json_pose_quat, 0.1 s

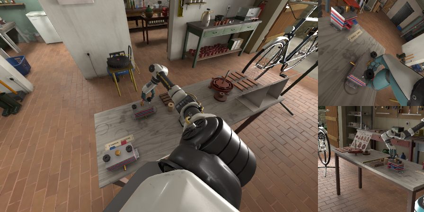R 469 -463 147, 2 -2 -100, 42 91 -1, 27, tips 15 25 124, 24 68 125, 6 67 125, -10 43 56, -22 42 51. Base. Head -50 49. Camera 44 -66 729, 42 -50 -76, -77 -64 0
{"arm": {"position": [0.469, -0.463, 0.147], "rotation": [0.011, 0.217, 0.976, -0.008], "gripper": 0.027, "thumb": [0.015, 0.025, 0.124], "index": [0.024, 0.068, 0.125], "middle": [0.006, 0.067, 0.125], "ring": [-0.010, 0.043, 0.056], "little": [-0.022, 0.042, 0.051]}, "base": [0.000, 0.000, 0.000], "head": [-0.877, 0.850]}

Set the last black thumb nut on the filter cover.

{"arm": {"position": [0.469, -0.463, 0.146], "rotation": [0.004, 0.215, 0.977, -0.006], "gripper": 0.012, "thumb": [0.017, 0.036, 0.122], "index": [0.023, 0.061, 0.123], "middle": [0.005, 0.063, 0.124], "little": [-0.021, 0.041, 0.051]}, "head": [-0.876, 0.850]}
